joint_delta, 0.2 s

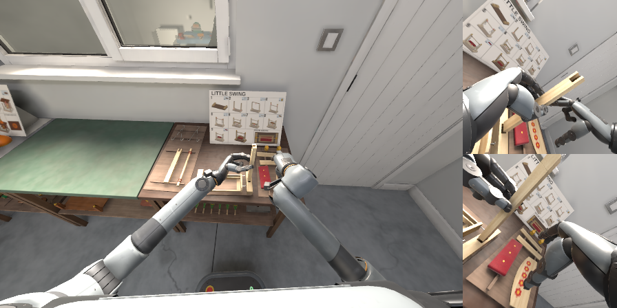R joints -6 31 -28 129 -14 -69 37, 505 -214 893, 26 -17 -95, 96 3 26, 94, tips 17 -8 123, 29 102 125, 6 102 125, -13 40 66. L joints 11 23 -38 104 87 -14 28, 523 -94 923, -6 -100 1, -100 6 -1, 17, tips 16 -30 123, 25 -63 125, 6 -63 124, -13 -42 57. Torso joints 662. Base. Camera 129 -3 1416, 67 -3 -74, -4 -100 0

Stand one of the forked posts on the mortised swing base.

R500500500500500500500499t500500501i500499500m500500500r500500500 L499498503495513497484485t502487497i499508498m500507497r500501500
